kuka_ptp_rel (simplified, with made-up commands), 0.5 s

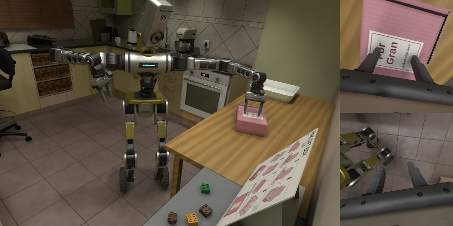R joints 131 80 -117 133 113 -83 -8, 299 -244 152, 0 26 -97, 86 -49 -13, 50. L joints 104 86 -104 72 98 -80 -43, 405 590 88, 20 -7 -98, -47 -88 -3, 70. Torso joints 392. Base. Camera 1424 -143 611, -88 20 -44, 19 98 7

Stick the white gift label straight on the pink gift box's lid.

R: PTP_REL {A1 0.05, A2 0.25, A3 0.01, A4 0.10, A5 -0.04, A6 -0.10, A7 -0.08}
L: PTP_REL {A1 5.73, A2 4.60, A3 7.05, A4 12.29, A5 -5.83, A6 -10.03, A7 8.47}
L: GRIP(71.8)
